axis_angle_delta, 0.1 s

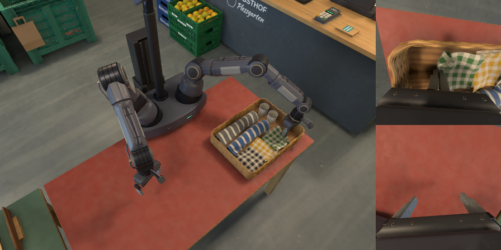R 442 -346 193, 0 0 -100, 34 -94 0, 110. L 575 450 33, 0 -21 -98, 0 -98 21, 3. Base. Camera 907 -464 1216, -48 34 -80, 59 81 -1

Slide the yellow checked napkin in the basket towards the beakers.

left position: 0.0 0.0 -0.1; rotation: 0.98 0.20 -0.07 0.1; gripper: 1.4
base: 0.0 0.0 0.0
